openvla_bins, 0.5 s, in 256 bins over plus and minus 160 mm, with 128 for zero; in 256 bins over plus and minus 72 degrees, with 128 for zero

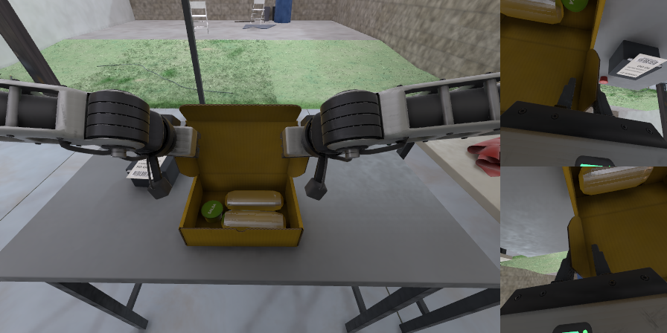R 108 -34 445, -5 9 99, -100 6 -6, 30. L -144 -36 447, 7 9 99, -99 -7 7, 30. Base. Head 0 42. Camera 464, 0 -74 -67

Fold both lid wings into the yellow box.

156 118 109 128 89 89 98 99 117 110 127 167 167 99 128 128 128 128 128
